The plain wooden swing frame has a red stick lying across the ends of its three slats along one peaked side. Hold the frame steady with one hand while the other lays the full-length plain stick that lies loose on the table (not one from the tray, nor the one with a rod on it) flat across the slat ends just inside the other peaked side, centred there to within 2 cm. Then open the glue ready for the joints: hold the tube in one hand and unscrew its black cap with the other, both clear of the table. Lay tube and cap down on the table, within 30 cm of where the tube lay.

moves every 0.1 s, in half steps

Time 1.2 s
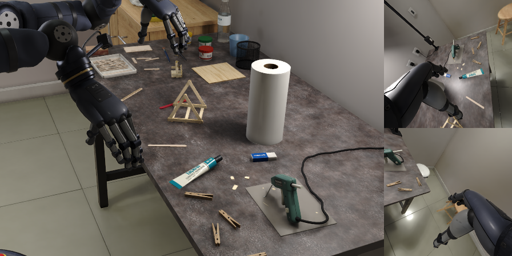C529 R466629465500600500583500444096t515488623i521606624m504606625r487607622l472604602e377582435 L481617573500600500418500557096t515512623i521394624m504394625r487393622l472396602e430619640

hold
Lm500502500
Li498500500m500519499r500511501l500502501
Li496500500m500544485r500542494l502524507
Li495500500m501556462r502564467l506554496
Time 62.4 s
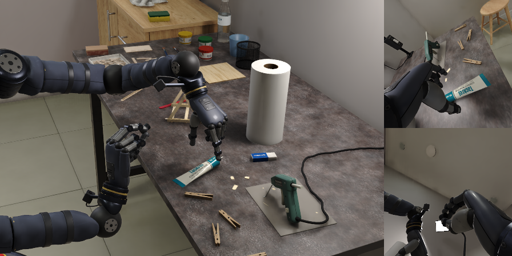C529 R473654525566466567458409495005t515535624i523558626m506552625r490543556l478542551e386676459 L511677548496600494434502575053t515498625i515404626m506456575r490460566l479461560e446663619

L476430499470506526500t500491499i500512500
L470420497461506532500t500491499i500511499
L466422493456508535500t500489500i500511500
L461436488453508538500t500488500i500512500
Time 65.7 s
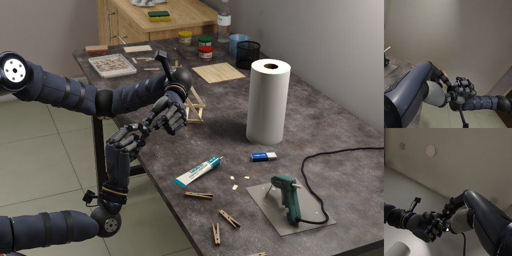C529 R473654524566466567458409495005t515535624i523558626m506553625r490543556l478542551e386676459 L477652528434534433437524574004t515468624i516442624m507457571r490460563l479461557e437683617

Lm500500497
Lt501492498i501504499m500500497r500500497
Lm500500497r500500497l500500498
Lm500500497l500500498
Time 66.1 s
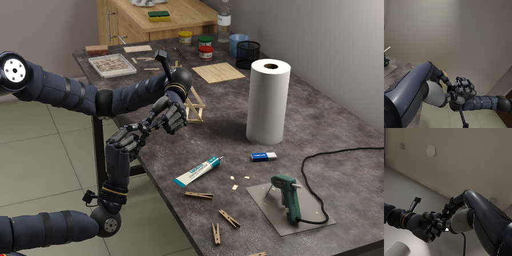C529 R473654524566466567458409495005t515535624i523558626m506553625r490543556l478542551e385676459 L477652528434534433437524574005t515469624i516442624m507456568r490460560l479461554e437683617

Lm500500497r500499497
L500498500504500504500m500500497l500499498
L499498501512498508500m500500497
L497496500522494512500m500499498r499499499
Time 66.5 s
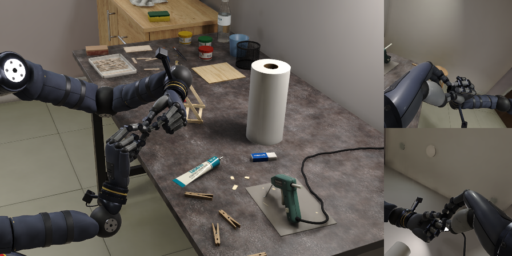C529 R473654525566466567458409495005t515535624i523558626m506553625r490543556l478542551e385676459 L477652528434536434435517574004t515468624i516442624m507456564r491459557l479460552e438681618

L497494500530492517500l500499499
Rt502511497i499489496 L499494499535492519500m500499499r499499499
Rt502513496i498488496 L499496499533492517500r500498499
L499496501525494515500l500499500
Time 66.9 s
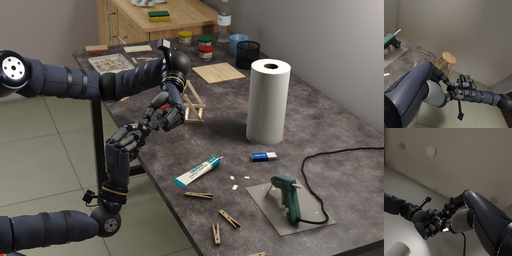C529 R473653525566466567458409495005t515535624i524559626m506552625r490543556l478542551e386676459 L477652528433542439431493572004t513468624i516442624m507455563r490458556l478459551e441671622

L499498501513496509500t504493498i500505498
hold
hold
hold
Rt501508498i499490497m500499500
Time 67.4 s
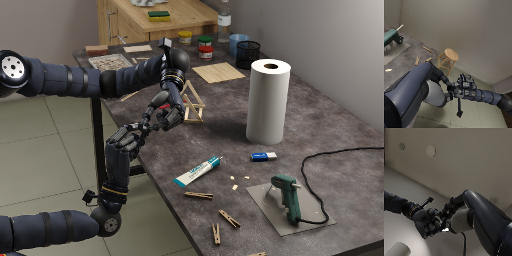C529 R473653525566466567458409495005t516536624i524559626m506552625r490543556l478542551e386676459 L477652528432542440430486570004t513467623i516442624m507455563r490457556l478458551e442669622

Rt500502499i500497499
Rt500499500i500501500m500501500 Lt505493499
Rt500498500i499502500m500503500
Rt500497500i499503500m500504500
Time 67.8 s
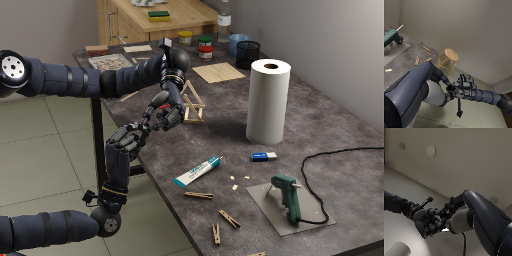C529 R473654525566466567458409495008t516534624i524562627m506553625r490543556l478542551e385676459 L477651529432542440430486570004t515467624i516442624m507455563r490457556l478458551e442669622

Rt500496500i499504499m500506500
Rt500496500i500504499m500512500r500500503l500499501
Rm501513500r500498506l501498505
Ri500500499m501511500r501496505l500499504
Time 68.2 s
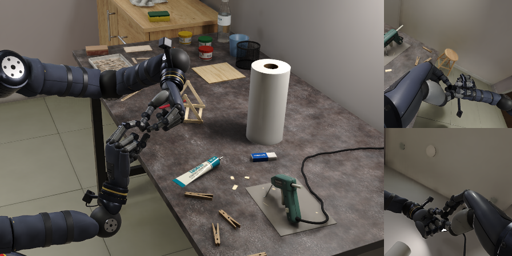C529 R473654525566466567458409495020t516530624i524566626m506564625r490543559l478541552e386676459 L477651528432542440430486570004t517467624i516442624m507455563r490457556l478458551e442668622

Ri500498500m501502501r500498505l501499506 Lt501493498
R499500499m500498501r500501503 L501498501t500493498
R493502493t499499500m500496500r500501503l501499504 L506496505
R487506485r500500502l500500502 L512494511501500499500
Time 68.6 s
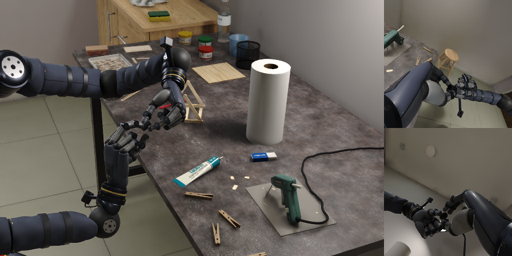C529 R473654524566466567458409495020t516530624i524565626m506566626r490541564l479539558e385676458 L477651529432542440430486570004t517467624i516441624m507455563r490457556l478458551e442668622

R475512474m500499500 L520490519504500496500
R463518463r500499501l500500501 L526492527507500493500
R455524452e459526448 L525504535518498481500
R450526448e452530449 L520522538530496471500
